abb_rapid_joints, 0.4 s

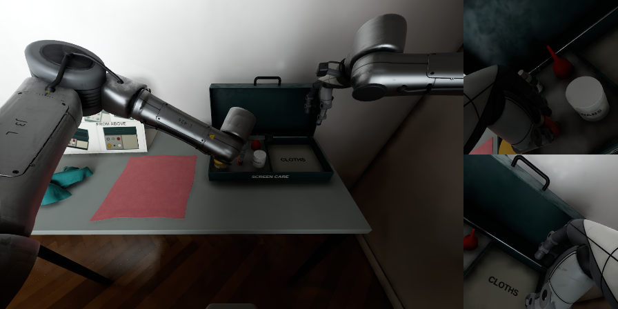R joints 100 81 -87 126 72 -68 75, 624 -264 256, 0 0 -100, 100 -3 0, 55, tips 13 16 134, 26 86 135, 7 87 135, -11 43 71. L joints 100 35 -103 115 54 -70 114, 622 -36 81, 0 0 -100, -100 0 0, 17, tips 15 -30 134, 26 -62 136, 7 -64 136, -11 -47 60. Torso joints 669. Base. Head 0 42. Camera 139 -2 524, 74 0 -67, 0 -100 0
T_ROB_R: MoveAbsJ [100.3,80.9,-87.4,126.2,72.5,-68.2,74.7], vmax, fine, tool0;
T_ROB_R: g_MoveTo 54.5;
T_ROB_R: Set_thumb [12.9,15.7,134.0];
T_ROB_R: Set_index [25.7,86.2,135.4];
T_ROB_R: Set_middle [6.8,86.6,135.2];
T_ROB_R: Set_ring [-10.8,43.4,70.9];
T_ROB_L: MoveAbsJ [100.4,34.9,-103.0,114.7,53.6,-69.7,113.8], vmax, fine, tool0;
T_ROB_L: g_MoveTo 17.2;
T_ROB_L: Set_thumb [15.1,-29.6,134.3];
T_ROB_L: Set_index [26.1,-61.9,135.6];
T_ROB_L: Set_middle [7.2,-64.1,135.7];
T_ROB_L: Set_ring [-11.1,-46.9,60.2];
Set_torso [669.0];
Set_base [0.0,0.0,0.0];
Set_head [0.0,42.0];

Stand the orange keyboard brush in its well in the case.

T_ROB_R: MoveAbsJ [96.1,70.4,-89.5,127.2,63.2,-64.0,79.9], vmax, fine, tool0;
T_ROB_R: g_MoveTo 55.7;
T_ROB_R: Set_thumb [13.3,15.3,134.0];
T_ROB_R: Set_index [25.7,86.1,135.4];
T_ROB_R: Set_middle [6.8,86.4,135.1];
T_ROB_R: Set_ring [-10.8,44.0,70.5];
T_ROB_L: MoveAbsJ [100.6,35.0,-102.8,115.1,53.7,-70.0,114.0], vmax, fine, tool0;
T_ROB_L: g_MoveTo 28.4;
T_ROB_L: Set_thumb [14.0,-23.7,134.3];
T_ROB_L: Set_index [26.1,-70.6,135.6];
T_ROB_L: Set_middle [7.2,-72.7,135.7];
T_ROB_L: Set_ring [-11.1,-45.9,62.7];
Set_torso [667.8];
Set_base [0.1,-0.1,0.0];
Set_head [0.0,41.8];
